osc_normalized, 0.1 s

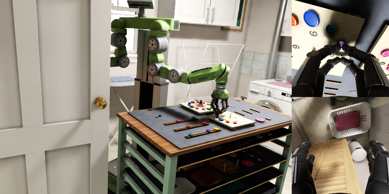R 476 -342 102, 0 0 -100, 49 87 0, 126, tips 18 -74 147, 18 74 147, -18 74 147, -18 -74 147. L 49 679 57, -12 4 -99, -12 -99 -3, 1, tips 18 11 146, 18 -7 144, -18 -7 148, -18 7 148. Base. Camera 1425 1238 522, -74 -62 -27, -65 76 6

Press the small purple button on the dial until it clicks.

[0.000, 0.000, 0.000, 0.000, 0.000, 0.000, -1.00, 0.000, 0.000, 0.000, 0.000, 0.000, 0.000, 0.000, 0.000, 0.000, 0.000, 0.000, 0.000, -0.001, 0.000, 0.030, 0.000, 0.000, 0.000, 0.84, 0.000, 0.026, 0.002, 0.000, -0.044, 0.001, 0.000, -0.043, 0.000, 0.000, 0.043, 0.000, 0.000, 0.000, 0.000]
